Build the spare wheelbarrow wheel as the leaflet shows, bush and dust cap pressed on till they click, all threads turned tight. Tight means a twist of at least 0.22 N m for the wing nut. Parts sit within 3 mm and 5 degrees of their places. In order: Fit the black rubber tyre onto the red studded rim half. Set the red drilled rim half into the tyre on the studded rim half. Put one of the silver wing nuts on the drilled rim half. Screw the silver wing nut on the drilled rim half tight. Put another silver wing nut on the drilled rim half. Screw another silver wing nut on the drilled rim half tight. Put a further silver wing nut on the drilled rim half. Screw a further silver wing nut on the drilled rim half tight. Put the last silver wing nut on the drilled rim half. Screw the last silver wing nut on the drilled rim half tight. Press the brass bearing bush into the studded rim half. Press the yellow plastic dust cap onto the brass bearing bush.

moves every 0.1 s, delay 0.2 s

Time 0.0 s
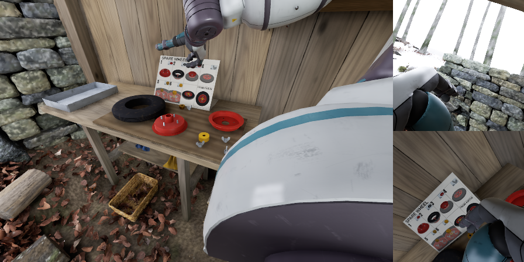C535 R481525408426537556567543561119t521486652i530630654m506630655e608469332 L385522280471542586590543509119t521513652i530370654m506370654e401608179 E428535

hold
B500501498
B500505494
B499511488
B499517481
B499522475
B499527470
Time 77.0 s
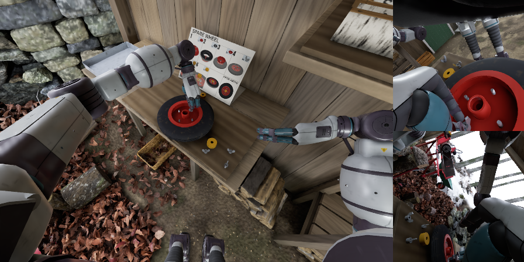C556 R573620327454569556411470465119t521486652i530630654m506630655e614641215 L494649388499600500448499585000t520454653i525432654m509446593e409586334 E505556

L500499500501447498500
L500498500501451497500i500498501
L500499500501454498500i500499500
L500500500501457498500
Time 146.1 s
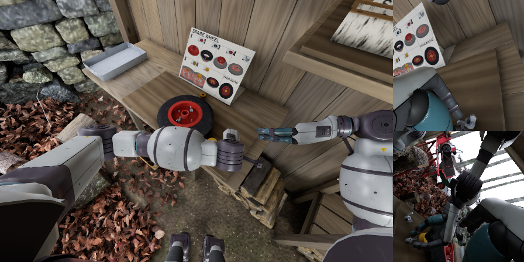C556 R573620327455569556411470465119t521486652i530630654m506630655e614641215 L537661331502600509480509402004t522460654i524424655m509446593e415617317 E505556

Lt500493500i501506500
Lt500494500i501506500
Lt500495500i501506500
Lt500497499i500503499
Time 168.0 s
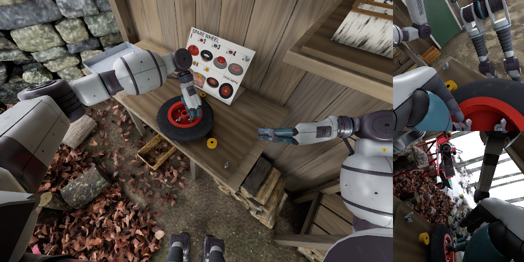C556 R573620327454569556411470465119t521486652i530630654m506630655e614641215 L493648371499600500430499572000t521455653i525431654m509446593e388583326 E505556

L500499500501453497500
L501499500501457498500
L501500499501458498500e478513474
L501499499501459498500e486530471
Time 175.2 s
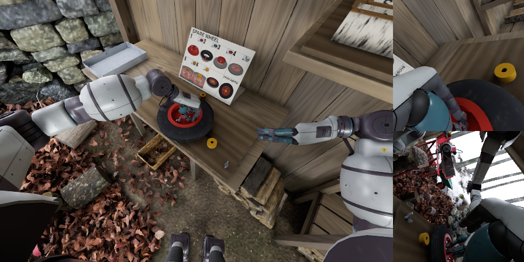C556 R573620327455569556411470465119t521486652i530630654m506630655e614641215 L493653371499600501401500485000t520455653i524426656m509446593e372591310 E505556

L500500499499550501500i501506499
L500500499499555501500i501506498
L500501500500558501500t501501500e550490535
L500500501500556502500e548482534
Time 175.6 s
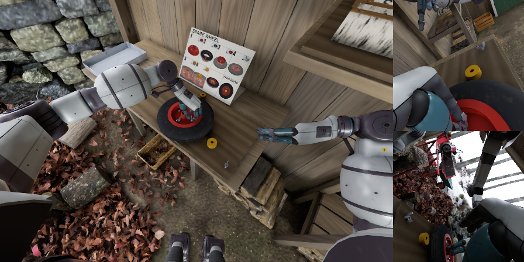C556 R573620327455569556411470465119t521486652i530630654m506630655e614641215 L493653371500600500412500547000t520454653i524427655m509446593e384591320 E505556

L499499501500548502500e541480529
L499500500500536502500
L499500500500519502500
hold
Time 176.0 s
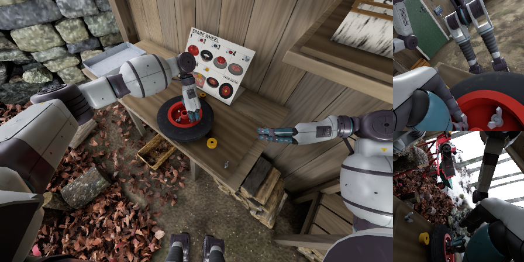C556 R573620327455570556411470465119t521486652i530630654m506630655e614641215 L494653371502600500469501595000t521455653i524429655m509446593e402586332 E505556

hold
L499500501
hold
L499499501501496500500
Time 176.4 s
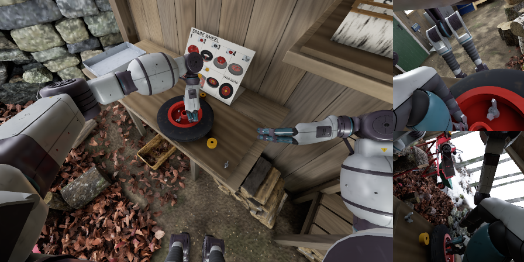C556 R573620327455569556411470465119t521486652i530630654m506630655e614641215 L494653371500600499486501599000t521456653i524429655m509446593e407585334 E505556

L499494501501483500500i500503500
L499489501501468500500e472501488
L499487501500453499500e459501480
L499489500500444499500e450503472
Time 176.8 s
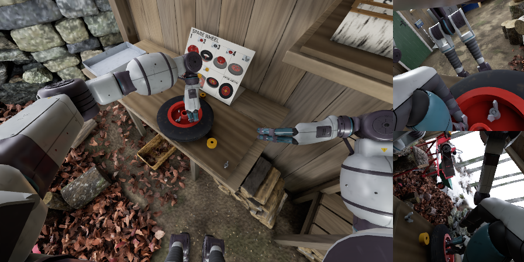C556 R573620327454569556411470465119t521486652i530630654m506630655e614641215 L493652371500600500477500597000t521455653i524429655m509446593e404585333 E505556

L498493499500442499500i500498500e447505467
L499496499501443498500i500497500e450504466
L500499500501448497500e457502469
L500498501501454497500
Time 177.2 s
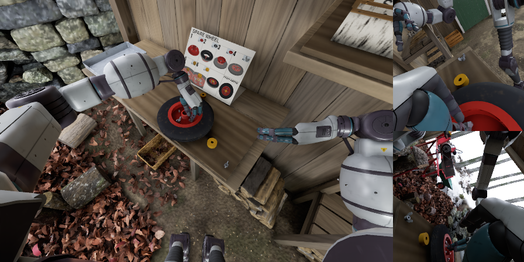C556 R573620327454569556411470465119t521486652i530630654m506630655e614641215 L494648371498600500418498558000t521455653i525432655m509446593e387585324 E505556

L500500500501457498500e473506474
L501499499501458498500e483524470
L501499499501459498500e490532470
L499500499501460498500
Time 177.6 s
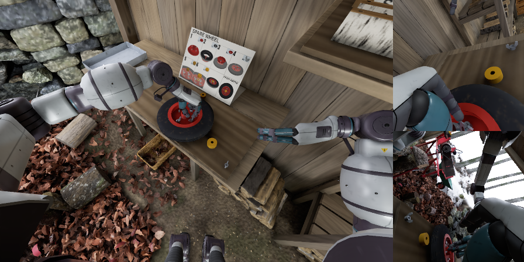C556 R573620327454569556411470465119t521486652i530630654m506630655e614641215 L493647371498600499400498494000t521455653i525429655m509446593e373586314 E505556

L500499500502459499500
L501499500502459499500
L502499499501456499500
L501499500501451499500
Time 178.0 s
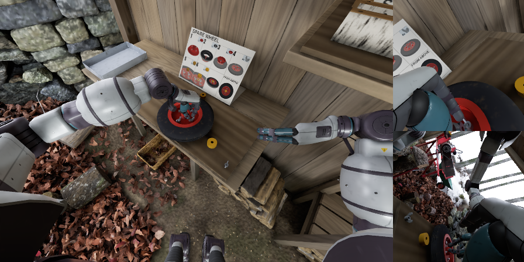C556 R573620327455569556411470465119t521486652i530630654m506630655e615641215 L493647371499600499420499440000t521455653i525429655m509446593e371597305 E505556

L501499500501446500500
L501499500502443500500
L501499499502444501500e555532511
L501503499501451501500e550522514
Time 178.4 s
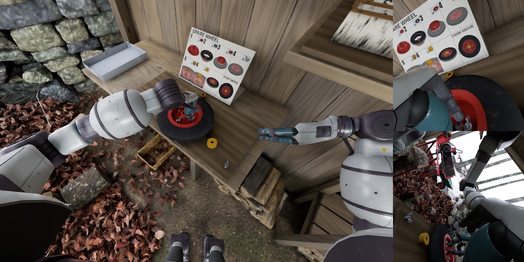C556 R573620327455569556411470465119t521486652i530630654m506630655e615641215 L493648371501600498475498403000t521455653i525429655m509446593e380610302 E505556

L501506500501463501500
L501513500501480502500
L500514500501497502500
L500509500501516501500
